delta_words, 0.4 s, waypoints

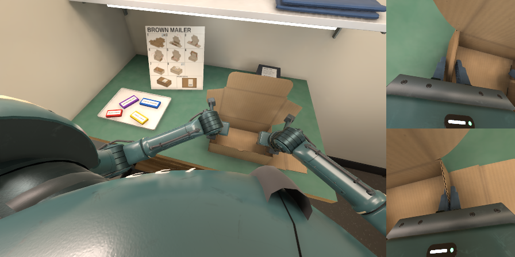R 306 550 341, 16 85 50, 96 -1 -29, 2. L 93 527 390, 20 84 51, 96 -7 -27, 24. Base. Head 24 53. Camera 569, 0 80 60, 100 0 0

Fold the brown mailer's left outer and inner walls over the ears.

R left 5 down 20 near 3 tipnear 1 ccw 1 close 2 L left 7 down 12 away 3 tipleft 4 close 12 B500500500
